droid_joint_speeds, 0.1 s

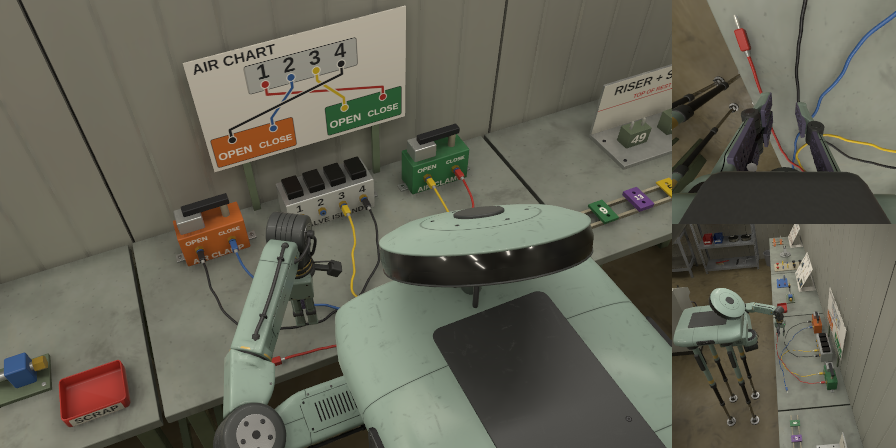R joints -105 103 65 134 -117 -98 -108, 479 169 934, 0 -1 -100, 96 -28 1, 30. Torso joints 599. Base. Camera -269 303 1996, 65 -19 -73, -36 -93 -7

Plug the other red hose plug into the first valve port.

[-0.51, -0.14, 0.13, -0.11, 0.20, -0.06, 0.22, 0.75, 0.000, 0.000, 0.000, 0.00]
